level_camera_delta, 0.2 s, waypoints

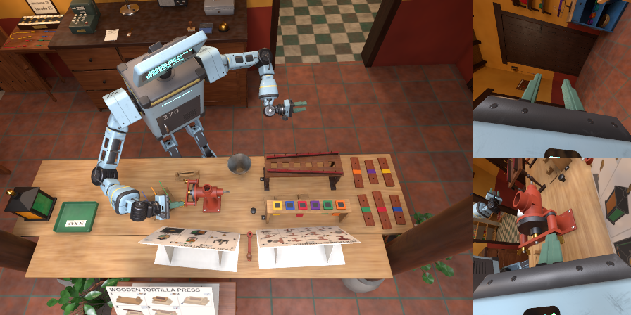R -340 1267 504, 73 57 38, 1 54 -84, 0. L 336 1272 1107, 99 -2 12, 2 100 2, 42. Base. Camera 1454, -4 86 51, 100 5 0

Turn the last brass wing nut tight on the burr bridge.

R500506487499502500501 L500500498499500501500 B500500500
